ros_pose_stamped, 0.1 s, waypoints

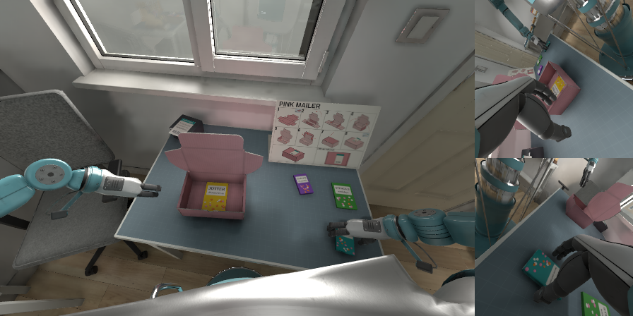R 217 -395 20, -1 0 -100, 45 89 0, 81, tips 15 -1 125, 21 95 126, 5 95 125. L 422 248 145, 34 -6 -94, 18 98 1, 62, tips 15 -8 125, 21 -86 125, 4 -85 125. Base. Camera 135 -11 652, 60 -9 -80, -15 -99 0
right_pose: {position: {x: 0.2175, y: -0.3950, z: 0.0203}, orientation: {x: -0.231, y: -0.973, z: 0.001, w: 0.004}}
right_gripper: {position: 0.0806}
right_thumb: {thumb_x: 0.0152, thumb_y: -0.0010, thumb_z: 0.1247}
right_index: {index_x: 0.0207, index_y: 0.0945, index_z: 0.1258}
right_middle: {middle_x: 0.0046, middle_y: 0.0946, middle_z: 0.1253}
left_pose: {position: {x: 0.4220, y: 0.2480, z: 0.1455}, orientation: {x: 0.089, y: 0.981, z: -0.013, w: 0.174}}
left_gripper: {position: 0.0618}
left_thumb: {thumb_x: 0.0153, thumb_y: -0.0085, thumb_z: 0.1246}
left_index: {index_x: 0.0207, index_y: -0.0855, index_z: 0.1254}
left_middle: {middle_x: 0.0038, middle_y: -0.0850, middle_z: 0.1252}
base: {forward: 0.0000, left: 0.0000, turn_left: 0.000}

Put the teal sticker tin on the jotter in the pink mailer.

right_pose: {position: {x: 0.2173, y: -0.3949, z: 0.0152}, orientation: {x: -0.241, y: -0.971, z: 0.000, w: 0.002}}
right_gripper: {position: 0.0801}
right_index: {index_x: 0.0208, index_y: 0.0948, index_z: 0.1257}
right_middle: {middle_x: 0.0046, middle_y: 0.0952, middle_z: 0.1253}
left_pose: {position: {x: 0.4223, y: 0.2488, z: 0.1456}, orientation: {x: 0.089, y: 0.981, z: -0.013, w: 0.174}}
left_gripper: {position: 0.0620}
left_thumb: {thumb_x: 0.0154, thumb_y: -0.0083, thumb_z: 0.1246}
left_index: {index_x: 0.0207, index_y: -0.0857, index_z: 0.1254}
left_middle: {middle_x: 0.0039, middle_y: -0.0852, middle_z: 0.1253}
base: {forward: 0.0002, left: -0.0009, turn_left: 0.001}
